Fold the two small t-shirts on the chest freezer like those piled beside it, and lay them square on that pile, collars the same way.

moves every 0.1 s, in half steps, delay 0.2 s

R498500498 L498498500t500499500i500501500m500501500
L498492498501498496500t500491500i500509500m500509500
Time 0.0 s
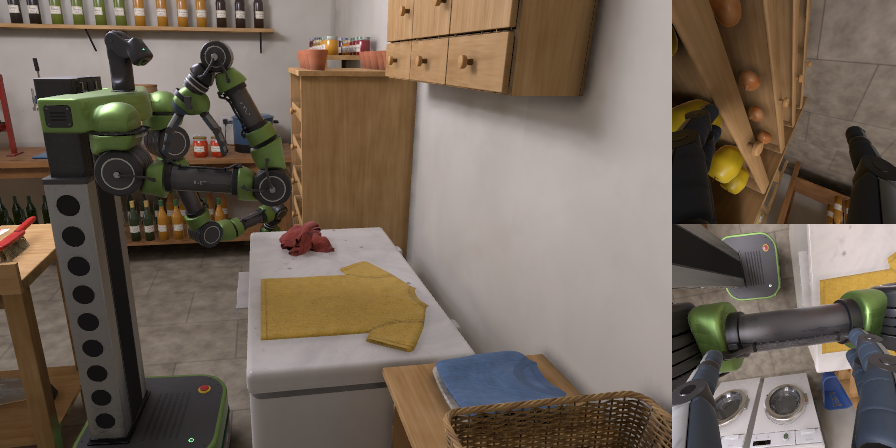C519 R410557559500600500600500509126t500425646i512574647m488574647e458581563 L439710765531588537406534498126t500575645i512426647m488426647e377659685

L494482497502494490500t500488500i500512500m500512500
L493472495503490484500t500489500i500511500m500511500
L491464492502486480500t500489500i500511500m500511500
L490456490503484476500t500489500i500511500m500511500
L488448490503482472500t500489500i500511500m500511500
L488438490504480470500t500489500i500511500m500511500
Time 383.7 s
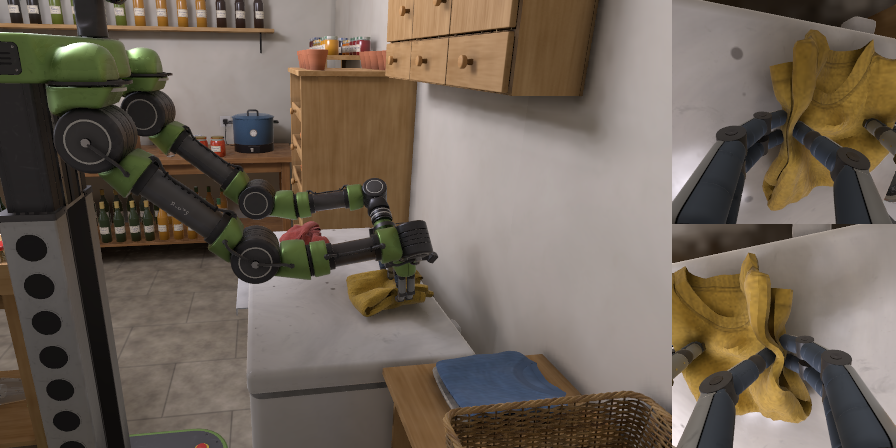C519 R544643530507596526517525405001t500486646i512503647m488505647e458599487 L539643563514596476512475404003t500515646i512496648m488494647e443598589

R498450500496500499500 L498450502
R496450499 L496448499504500501500
R498450500498500500500 L496450499
R498452500496502499500 L496452499
R498456500 L498458502502500500500
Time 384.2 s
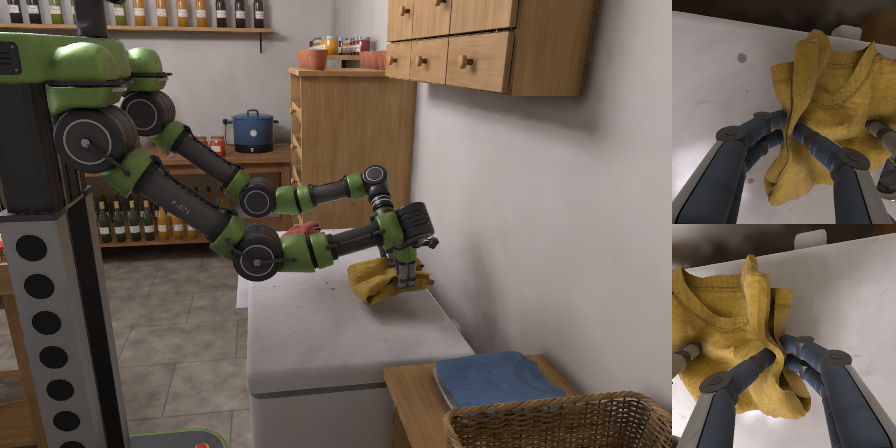C519 R544635530507597524517523404001t500486646i512503647m488505647e458598487 L539635563513597478512477403003t500515646i512496648m488494647e444597589

R498462502 L498464502
R496470499498500502500 L498470502502500500500
R496478499 L496478499
hold
hold
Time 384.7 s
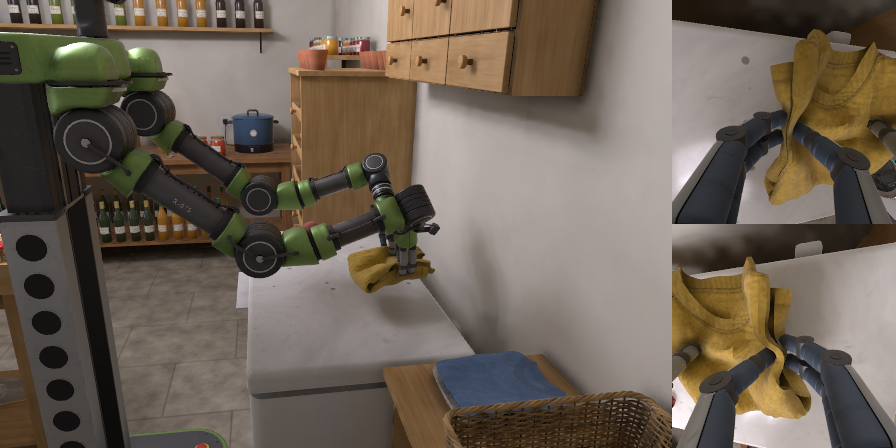C519 R544626530507597522517521404001t500486646i512503647m488505647e460596488 L539626563513597480512478403003t500515646i512496648m488494647e445595589

hold
L498498502
hold
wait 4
B500496500
B501488500
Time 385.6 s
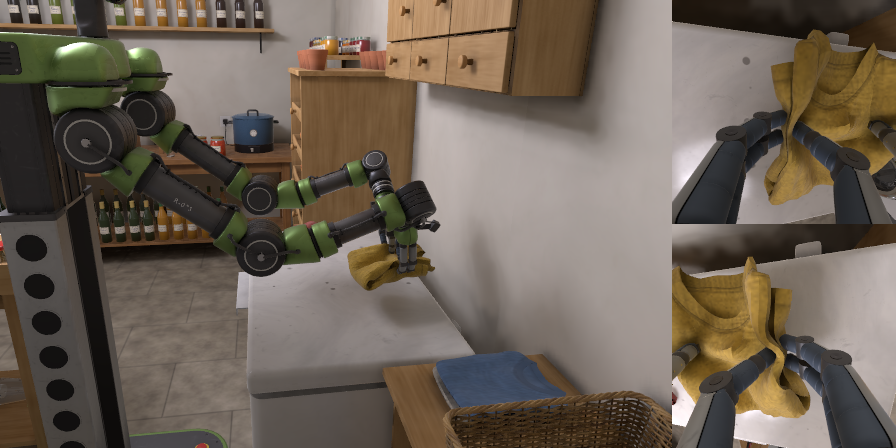C519 R544625530507597522517521404001t500486646i512504647m488505647e460596488 L539625563513597480512479403003t500515646i512496648m488494647e446595589

B502479501
L500498492502500498500 B503470502
B503461502
B504454502
B505448502
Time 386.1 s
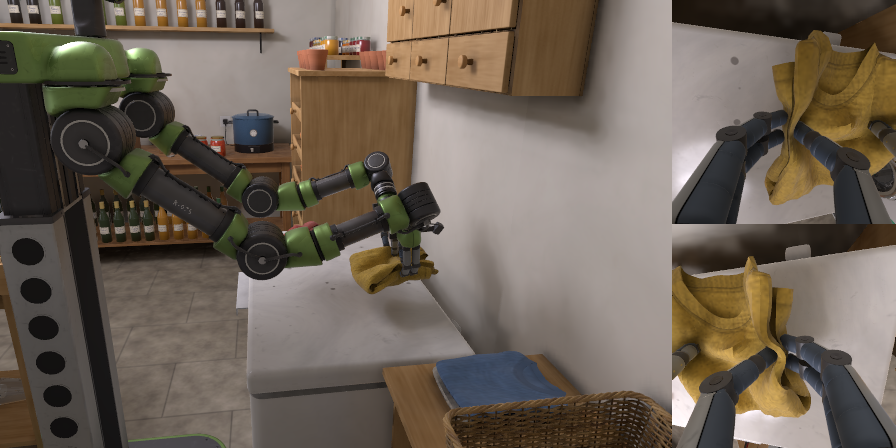C519 R546625522507597522517520404001t500486646i512503647m488505647e463596476 L542625555513597480512479403003t500515646i512496648m488494647e448595577

B505443502
B505438502
B506435503
B506433503
B506432503
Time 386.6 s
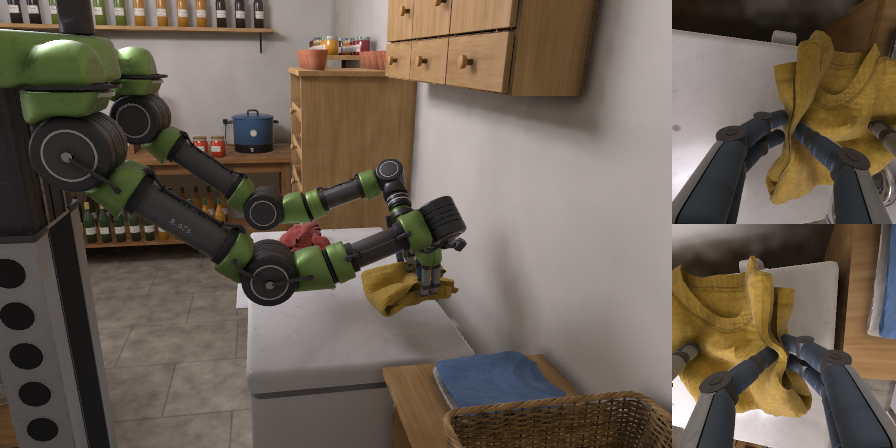C519 R554625493506597522518520404001t500486646i512503647m488505647e471596446 L549626526514597481513479403003t500515646i512496648m488494647e455596546

B506432502
B506434502
B506438502
B505442503
B505447502
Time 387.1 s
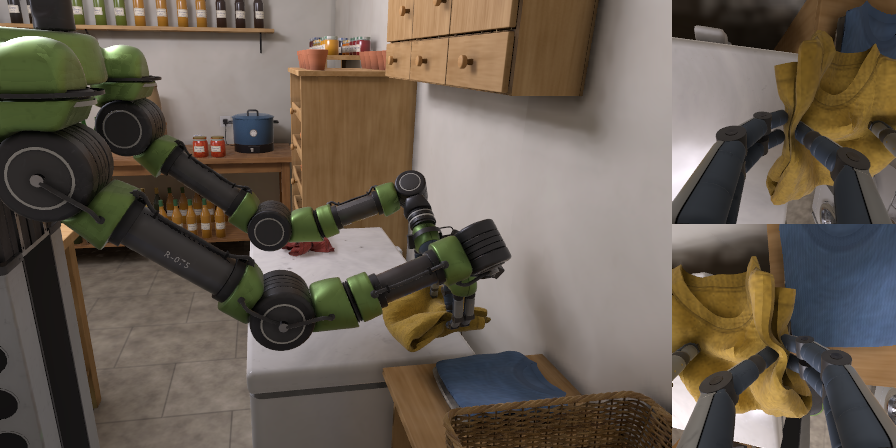C519 R562625462506597522519521404001t500486646i512503647m488505647e478596418 L556625495514597481514479403003t500515646i512496648m488494647e462596518

B504453502
B504461502
B503469502
B502477501
B501486500
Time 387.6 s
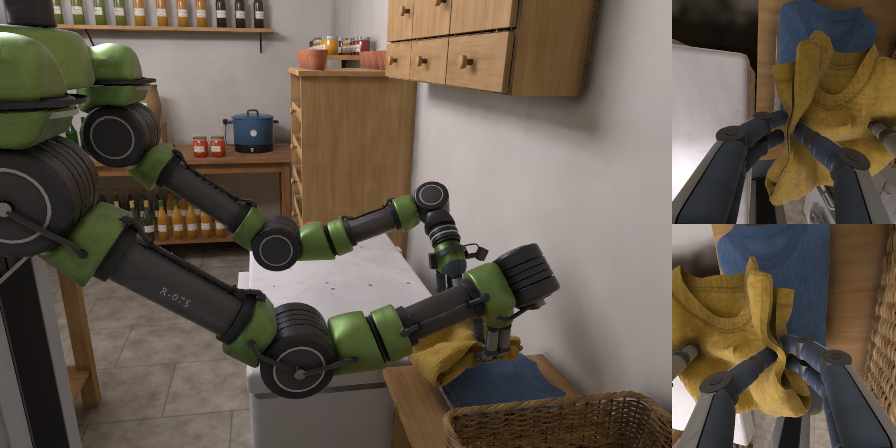C519 R569625435506597523520521404001t500486646i512503647m488505647e487596390 L564625468514597482515480403003t500515646i512496648m488494647e469596490

hold
hold
B500500500
hold
hold
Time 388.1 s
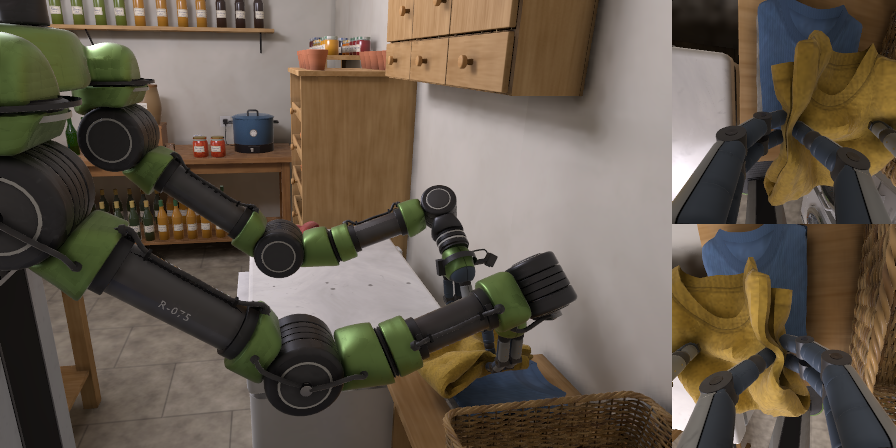C519 R570625431506597522520521404001t500486646i512503647m488505647e488596386 L565625464514597481515479403003t500515646i512496648m488494647e470596486

hold
hold
hold
hold
R504498503500500498500 L504498503500500498500
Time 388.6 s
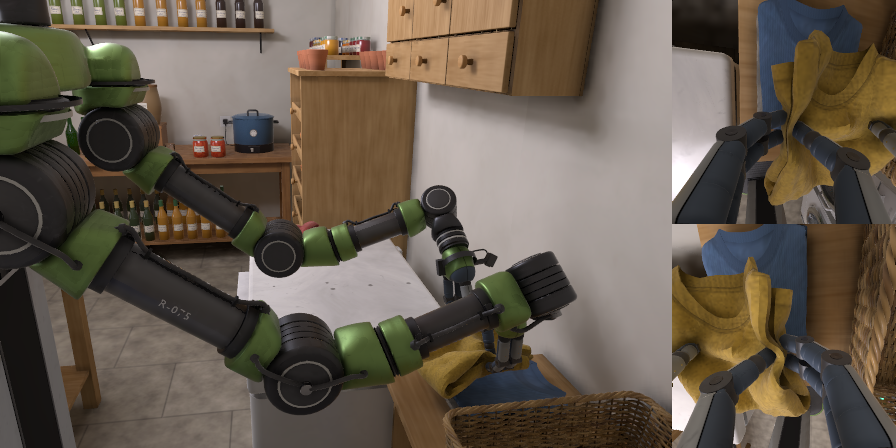C519 R571625430506597522520521404001t500486646i512503647m488505647e488596386 L565625463514597481515479403003t500515646i512496648m488494647e470596486

R511498504501500496500 L512498502
R522498504499500494500 L520498504503500496500
R528498505499500494500 L525498507503498494500
R531500508499500494500 L529500508503498493500
R533500508500500492500 L533498508503498493500
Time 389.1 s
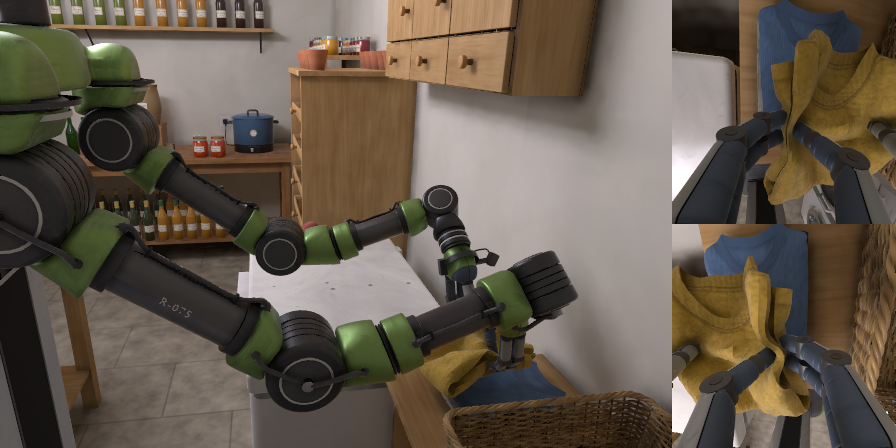C519 R573625431508597522520520404001t500486646i512503647m488505647e489594386 L567625464515597482515480403003t500515646i512496648m488494647e472593486

R537498509500500490500 L535498509504498491500
R539498509500498490500 L537498509504500491500
R539498509500498490500 L537498509504500491500
R537498509500500490500 L537498509503498493500
R535498509500500492500 L533498508503498493500
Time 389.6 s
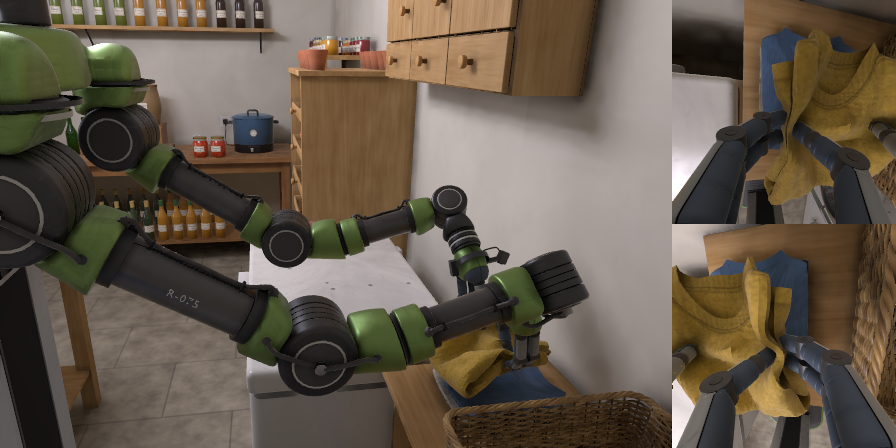C519 R581626433513597522522519404001t500486646i512503647m488505647e493588388 L575626466521597485515481403003t500515646i512496648m488494647e475588486

R533498508500500492500 L529498508502498492500
R527498507499500494500 L525498507502500492500
R521498506499500494500 L521498506
R512498502 L514496503503500496500
hold
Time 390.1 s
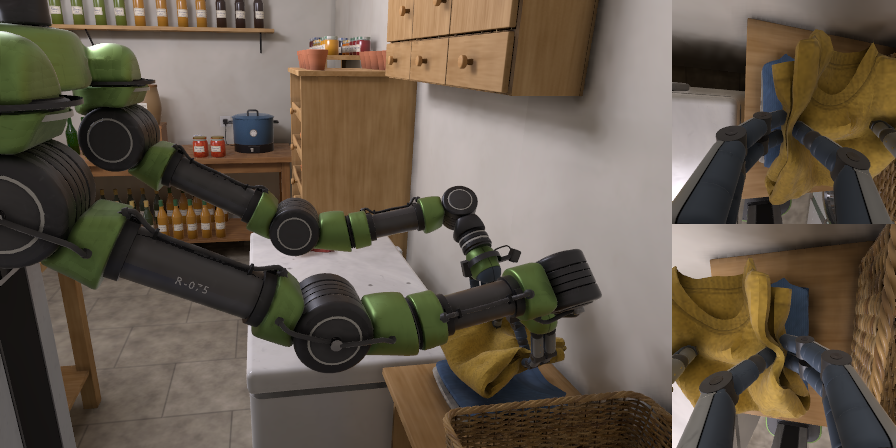C519 R589626435518596522523517404001t500486646i512503647m488505647e497581389 L582626467526596487515482403003t500515646i512496648m488494647e479582487

R498498500500500498500 L498498500
hold
hold
hold
hold
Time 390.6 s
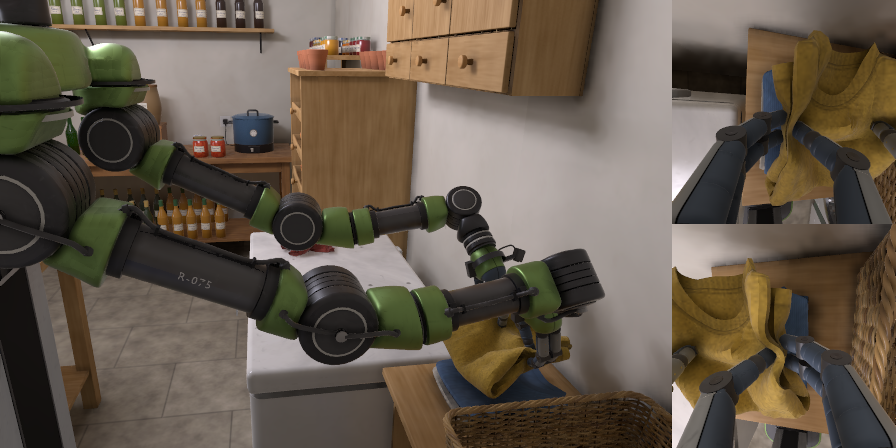C519 R590626435520596521523517404001t500486646i512503647m488505647e498580389 L584626468527596488515483403003t500515646i512496648m488494647e480581487

hold
R494498499
L494496501
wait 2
R496496499 L496498499
hold
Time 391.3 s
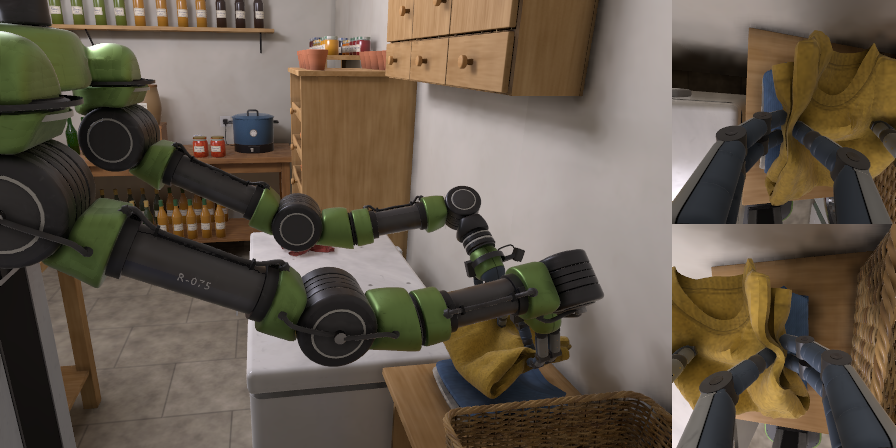C519 R590626435520596522523517404001t500486646i512503647m488505647e498580389 L584626468527596488515483403003t500515646i512496648m488494647e479581487

hold
hold
R496500497 L496498497
R497500495 L497500495
R497500493
L496500497
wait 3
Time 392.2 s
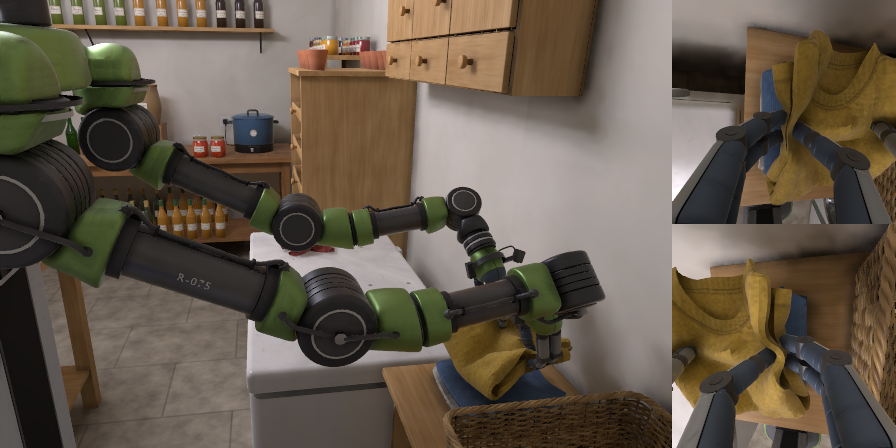C519 R590626434520596522523517404001t500486646i512503647m488505647e498580389 L584626467527596488515483403003t500515646i512496648m488494647e479581486

R496502501 L496500499
R496512501e506504501 L496512499e504506501
R496530499e506522501 L496530499e504524501
R496548499e504538501 L496548501e504540501
R496560499e504544501 L496560501e504546501
R496562499e504544501 L498562502e504546501
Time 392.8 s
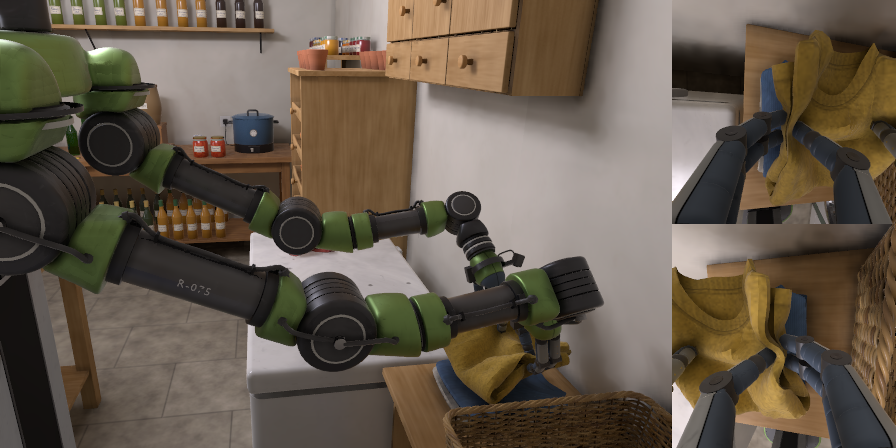C519 R590631434520596522523517404001t500486646i512503647m488505647e498584389 L584631467527596488515483403003t500515646i512496648m488494647e479585486

R496558499e504544501 L496558499e504546501
R496546499e506544501 L496546499e506544501
R496530499e506536501 L496530499e506536501
hold
hold
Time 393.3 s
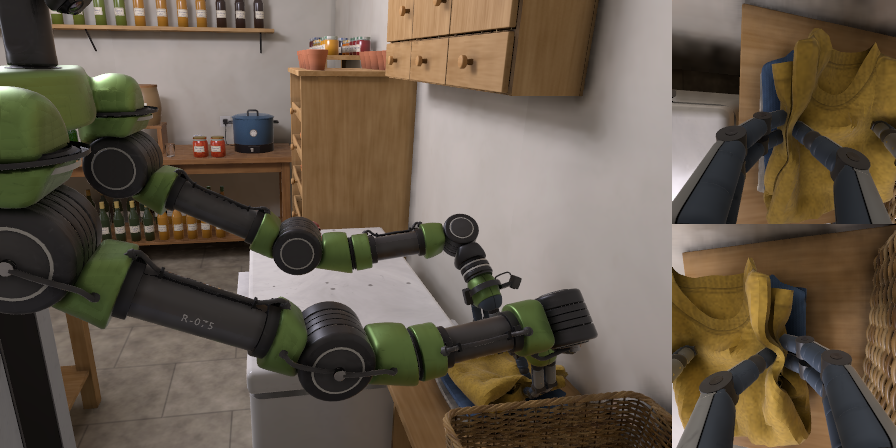C519 R590642434520596522523517404001t500486646i512503647m488505647e498593389 L584642467527596488515483403003t500515646i512496648m488494647e479594486

hold
hold
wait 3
R496502499500500502500 L496502499
R494506499 L496506499500500502500
R496512499497500504500 L496512499499498504500
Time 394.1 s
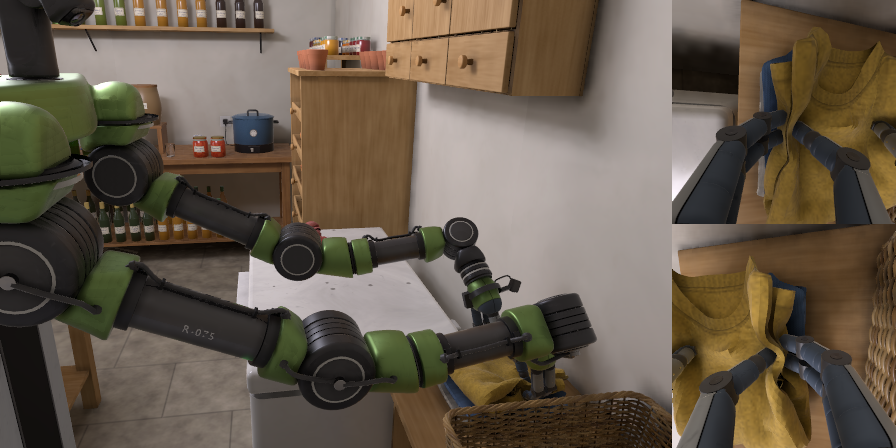C519 R590643434520596522523517404001t500486646i512504647m488505647e498596389 L584643467527596488515483403003t500515646i512496648m488494647e480597486

R496516499497500504500 L496514497501498504500
R496516501497500504500 L496516497501498504500
R496512501497500504500 L496514497501500504500
R496508499
hold
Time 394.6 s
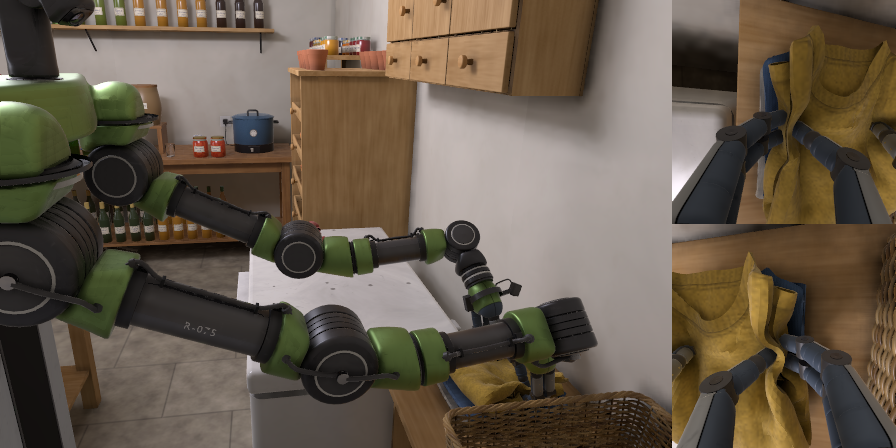C519 R590645434518596520523516404001t500486646i512504647m488505647e499594389 L584645467525596488516484403003t500515646i512496648m488494647e480596486

hold
hold
L496500501
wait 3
R496498501498500500500t500527485i500479488m500480489 L496498499502500500500t500472485i500523487m500520488
Rt500515492i500493494m500493494 Lt500484492i500508493m500507494
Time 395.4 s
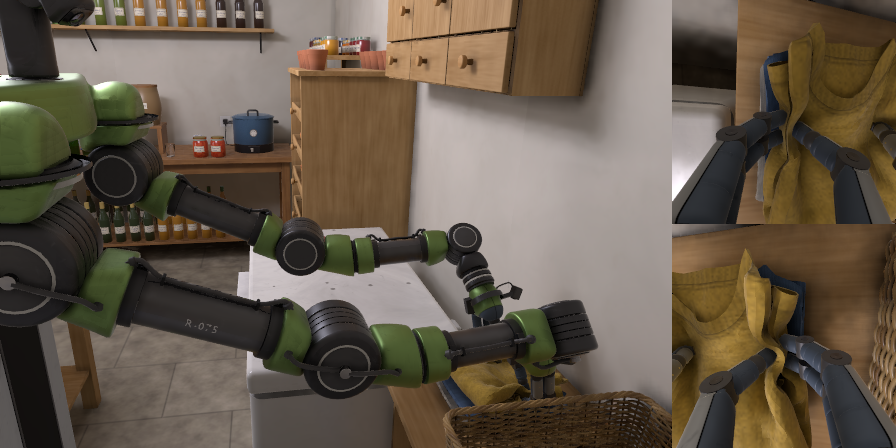C519 R590646434517597519523515404001t500486646i512504647m488505647e499593389 L584646467523597488516484403003t500515646i512496648m488494647e481594486

R496498501496502499500t500499498i500509498m500508498 L496498499504498501500t500499498i500492498m500492498
R496498499496502499500t500493500i500515500m500513500 L496500499504498501500t500505500i500486499m500488500
R496498499494502499500t500492501i500515500m500513500 L496498499506498501500t500507500i500486499m500488500
R494498499494500497500t500492502m500510501 L496498501506500501500t500507501i500489500m500490501
R494496499493500497500t500494501i500504500m500504500 L496496501506500501500t500505501i500496500m500497500
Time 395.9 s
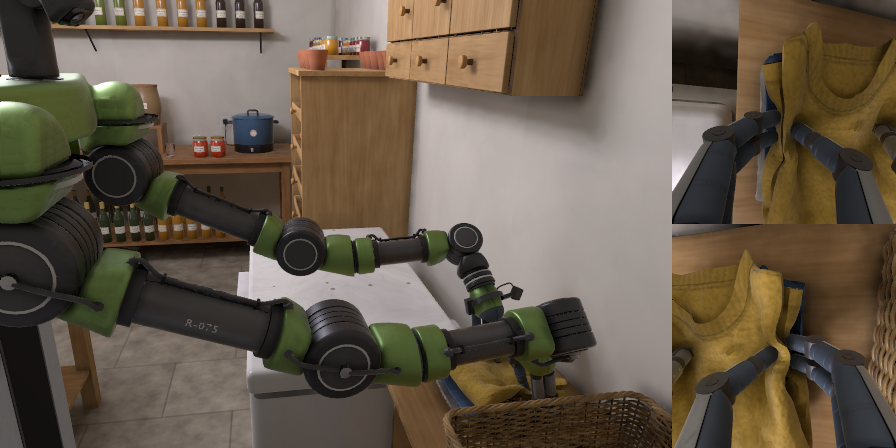C519 R590647434517597517522513403017t500482645i512516647m488516646e499593390 L584647467523597491517487402017t500518645i512484646m488483646e481594485

Rm500500501 L496498501506498501500i500500501
R496498499492502498500i500499500m500499500 L496498501508498502500t500497499i500502500m500503499
R496498497492502498500t500499500 L495498503508498500500t500491497i500506498m500507498
R496498497492502498500 L495498503508498502500t500486495i500509497m500510497
R497498495490502498500t500501500 L493498505510498502500t500490497i500507498m500507498
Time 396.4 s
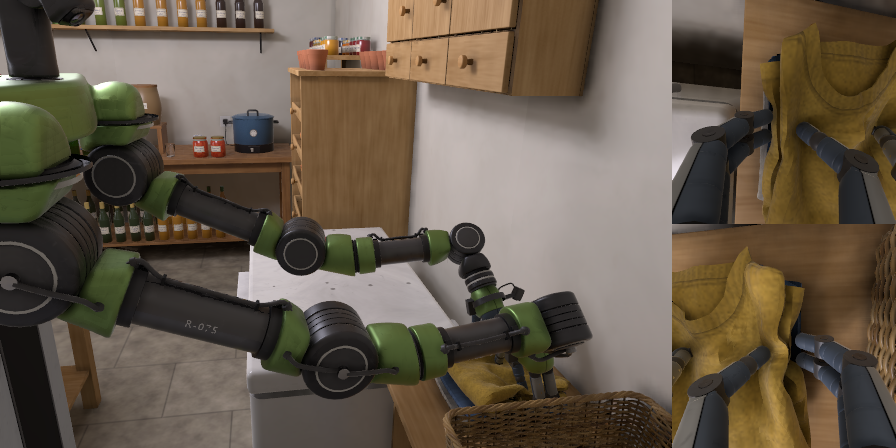C519 R590647434518597513522509403026t500477646i512520646m488519647e499594391 L584646467522597495518491402022t500520645i512481647m488481646e482594484

R498498491488502498500t500502500 L495496507512498502500t500496499i500503499
R498496489486504497500 L492496509514498503500t500500501i500500501m500501501
R499494485486504497500t500503499 L493494513514496503500t500502501i500499501m500499501
R499496484486504497500 L493496517514496503500t500502501i500498501
R499496482486502497500t500504499 L492496519514496503500t500501501
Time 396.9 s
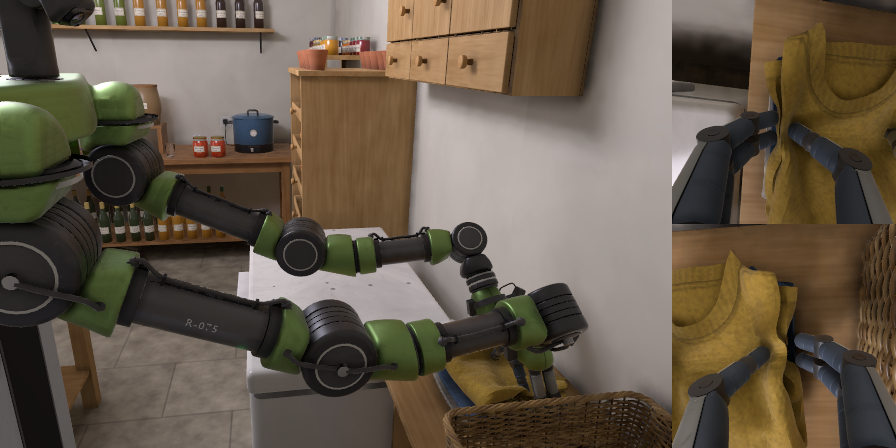C519 R591646432520598504520500402025t500477646i512519646m488519646e498594392 L583646469520598504519500402010t500514644i512486645m488487645e482593483

R499500484486502497500t500504499 L493500517514498503500m500499501
R498502487488502498500t500504500 L493502513512498502500t500500501i500499501m500499501
R498504489490502498500 L494504509510498502500t500504500i500496501m500495501
R497508493 L495508507t500504500
R497510495 L495508503
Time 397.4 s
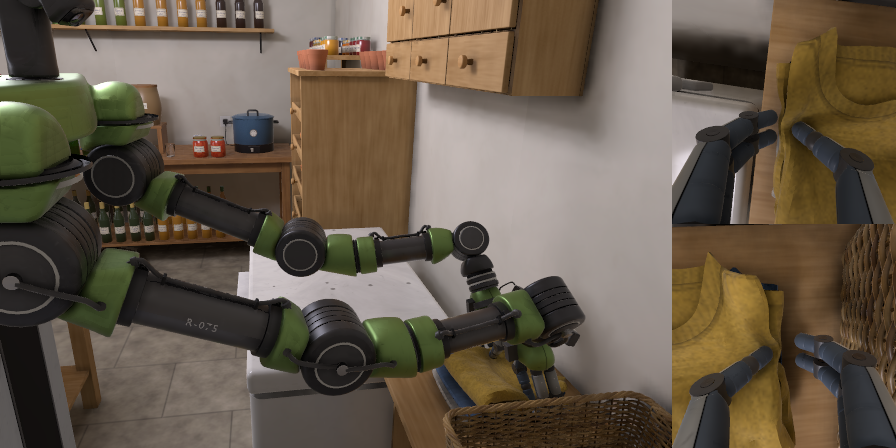C519 R591646429522598495518491402023t500480646i512519646m488519646e498594393 L583646472518598513521509403017t500519646i512484646m488485646e482593482

R496504497 L495504503m500498500
R498494500 L496496501
R498484500 L498484502498500500500
R498476500502500500500t500502499 L498476500t500497499
R498468502 L498468500t500496499
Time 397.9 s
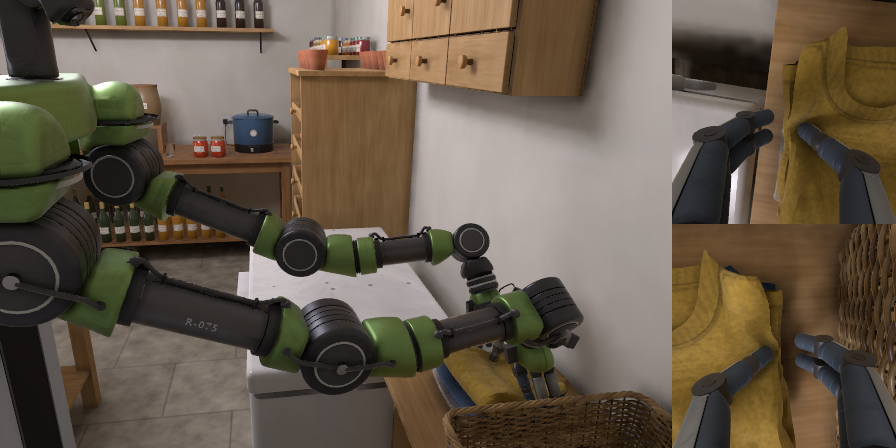C519 R591647429522597494518490402022t500480646i512519646m488519646e498594393 L583647472518597514522510403025t500523646i512481647m488481647e482593482

R498464502 L498464500
R498460502 L498460500t500496499
R498462502 L498460500498500498500t500496499
R498472502 L496472499
L496484499
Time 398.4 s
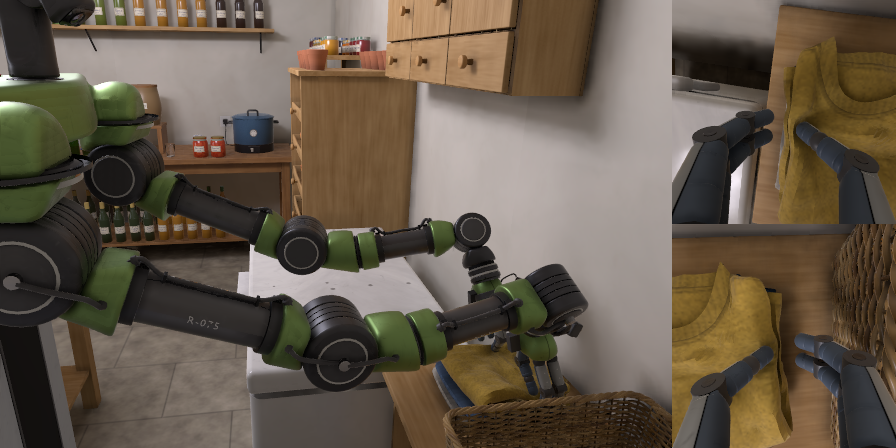C519 R592640429521598495518491402022t500480645i512519646m488519646e499593393 L583640472518597513522509403023t500521645i512481647m488481647e482592482

R496492499 Lt500497500
hold
hold
hold
R491492502504500499500 L493492497498502500500
R487486506506498499500 L489486492496502499500
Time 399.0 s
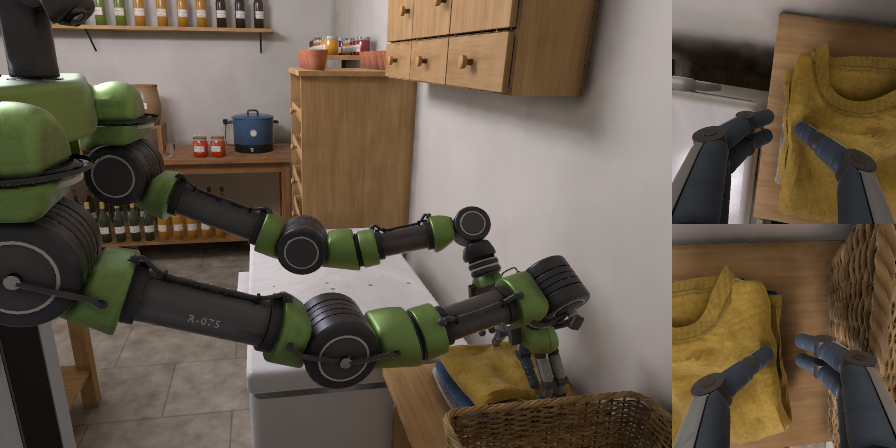C519 R592638429521598495518491402022t500480645i512519646m488519646e499592394 L583638472519597512522508403021t500520646i512481647m488481647e482592482

R482480509508498502500 L486480489492502498500
R478478510508498502500 L482476486490502498500
R475476512510498502500t500501500 L479476484488502498500t500499499
R473476511512498502500t500499500 L477478481488502498500t500501500
R469480510514498503500 L475482481488502498500t500502500
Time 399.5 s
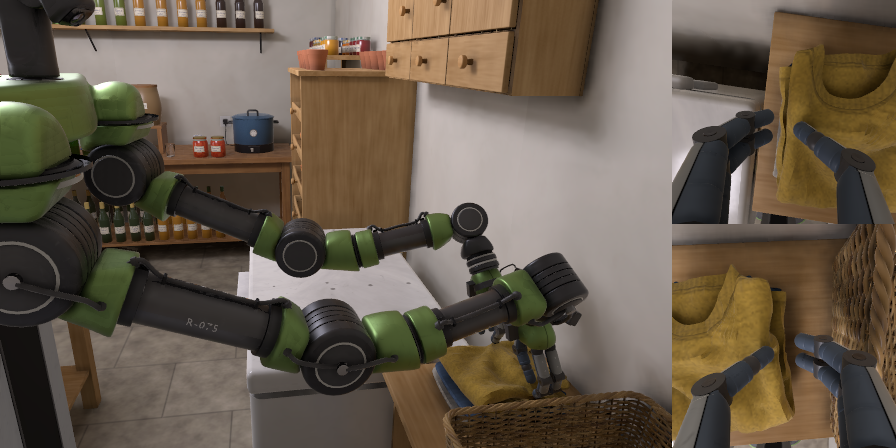C519 R589635431521598500519496402021t500481645i512519646m488519646e497596393 L582635470520598508520504402020t500518645i512481647m488481647e481595482

R466488508511498504500 L471488480488502500500
R458492506509498506500 L463492481489502502500
R452496505507498505500 L455496479491502502500
R444496504507498505500 L449496478491502504500
R441498501507498507500 L446498475491502504500
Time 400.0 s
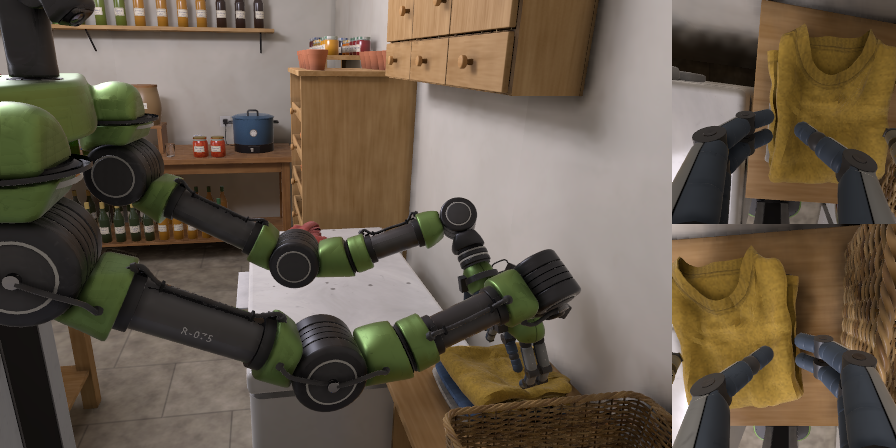C519 R584633432519598507520503402022t500480645i512519646m488519646e495601392 L577633466521598500519496402021t500520645i512481647m488481647e478600482

R441498501507498507500 L445498477491502504500
R445500500507498507500 L449500480491502504500
R455500500507498507500 L458500486493502505500
R465500500505498507500 L469500490493500505500
R478504500 L481504494
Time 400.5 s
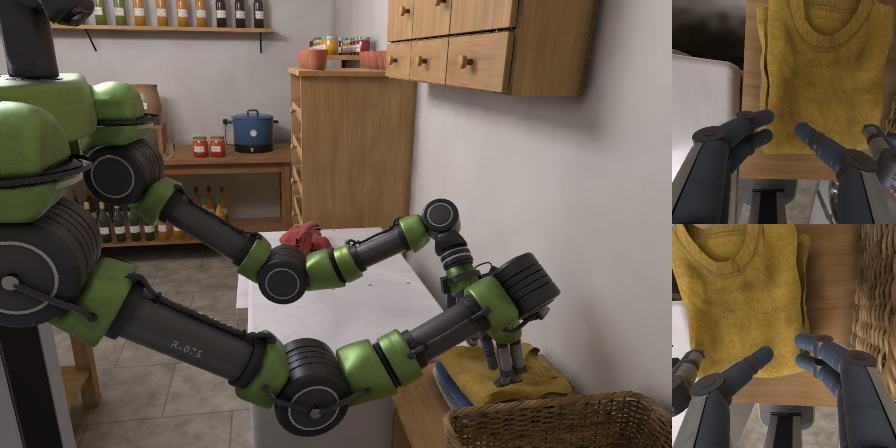C519 R572632433514598513521510403022t500480645i512519646m488519646e488611390 L566632461518598493518490402021t500520645i512481647m488481647e471611482

R486512499501500504500 L486512497
R490522498 L492522498
R494530499 L494530499
R494536499 L494536499
R494540499 L494540499
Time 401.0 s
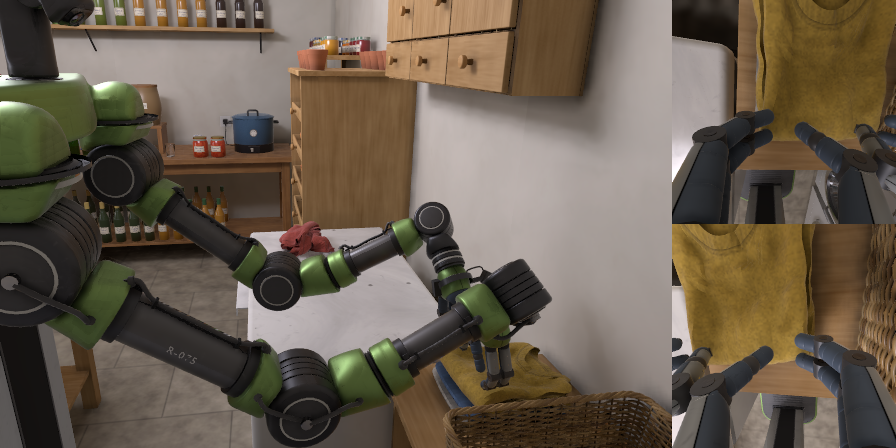C519 R568634433511598514521512403022t500480645i512519646m488519646e487613389 L563634460516598491518488402021t500520645i512481647m488481647e470613482

R496542499 L496542499
R496540499 L496540499
R498538500 L496538499
R496532499 L496532499
R498512500 L498512500
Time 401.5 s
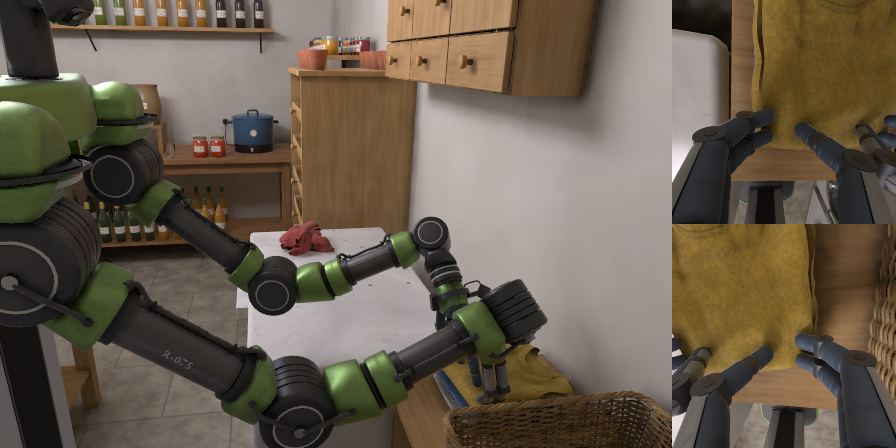C519 R568642433511598514521512403022t500480645i512519646m488519646e485616389 L562642460516598491518488402021t500520645i512481647m488481646e467616482

R498490500 L498490502
R498472500 L500472502
R498462500 L500462502i500499500
R498456500 L500456500
R500456500 L498456500
